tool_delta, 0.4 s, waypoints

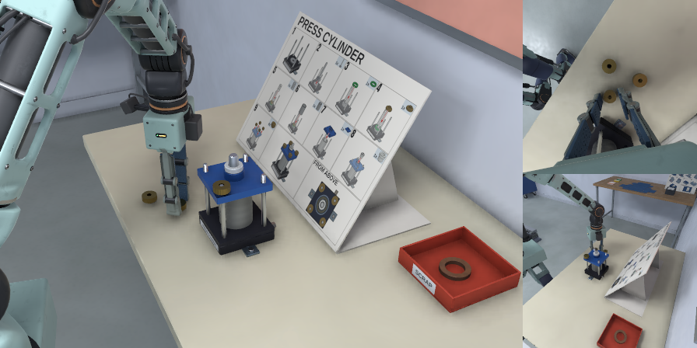R -159 646 944, 0 100 0, 19 0 98, 37. Base. Camera 1474, -1 54 84, 100 1 0

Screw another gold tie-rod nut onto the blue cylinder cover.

R500500504500499500463 B500500500
